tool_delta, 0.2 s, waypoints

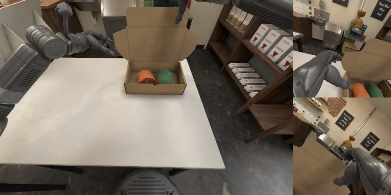R 105 116 505, -9 81 57, -13 -58 80, 75, tips 15 2 124, 21 92 125, 4 92 126, -12 92 122, -27 92 108. L -166 246 488, 75 58 32, 34 8 -94, 90, tips 15 6 125, 21 -99 125, 4 -99 126, -13 -100 122, -27 -97 106. Base. Head 0 43. Camera 424, 0 78 62, 100 0 0

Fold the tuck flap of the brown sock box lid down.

R515545530498500500499t500499500m500500500r500500500l500502500 L499476505516516486499i500500500m500500500r500500500l499497498 B500500500
